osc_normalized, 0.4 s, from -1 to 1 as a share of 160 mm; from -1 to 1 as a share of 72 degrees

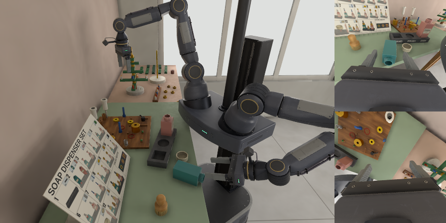R 366 -434 307, 0 0 -100, 0 -100 0, 110. L 323 260 97, 53 -79 -30, -83 -55 0, 74. Base. Camera 768 644 672, -47 -73 -50, -84 54 0

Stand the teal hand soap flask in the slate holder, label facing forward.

[0.000, 0.000, 0.000, 0.000, 0.000, 0.000, -1.00, -0.012, 0.030, -0.293, -0.094, -0.062, -0.016, -0.35, 0.000, 0.000, 0.000]
